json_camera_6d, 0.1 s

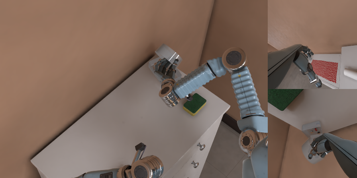R 181 -122 1777, 47 -86 19, -39 -1 92, 3, tips 17 75 125, 25 94 126, 6 94 126, -11 90 121, -28 95 106. L -127 312 1217, -1 57 82, 100 -2 3, 108, tips 16 -23 126, 25 -155 127, 6 -155 127, -11 -156 122, -28 -156 103. Camera 1526, 2 -57 -82
{"right": {"position": [0.181, -0.122, 1.777], "rotation": [0.790, 0.512, 0.337, -0.388, -0.007, 0.921], "gripper": 0.003, "thumb": [0.017, 0.075, 0.125], "index": [0.025, 0.094, 0.126], "middle": [0.006, 0.094, 0.126], "ring": [-0.011, 0.090, 0.121], "little": [-0.028, 0.095, 0.106]}, "left": {"position": [-0.127, 0.312, 1.217], "rotation": [-0.036, -0.819, 0.572, 0.999, -0.022, 0.032], "gripper": 0.108, "thumb": [0.016, -0.023, 0.126], "index": [0.025, -0.155, 0.127], "middle": [0.006, -0.155, 0.127], "ring": [-0.011, -0.156, 0.122], "little": [-0.028, -0.156, 0.103]}}

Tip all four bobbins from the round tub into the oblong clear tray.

{"right": {"position": [0.179, -0.121, 1.774], "rotation": [0.780, 0.521, 0.346, -0.409, 0.008, 0.912], "gripper": 0.000, "thumb": [0.016, 0.081, 0.124], "index": [0.024, 0.089, 0.124], "middle": [0.006, 0.095, 0.126], "ring": [-0.011, 0.089, 0.121], "little": [-0.029, 0.094, 0.105]}, "left": {"position": [-0.127, 0.312, 1.217], "rotation": [-0.036, -0.820, 0.572, 0.999, -0.022, 0.032], "gripper": 0.108, "thumb": [0.016, -0.023, 0.126], "index": [0.025, -0.155, 0.127], "middle": [0.006, -0.155, 0.127], "ring": [-0.011, -0.156, 0.122], "little": [-0.028, -0.156, 0.103]}}
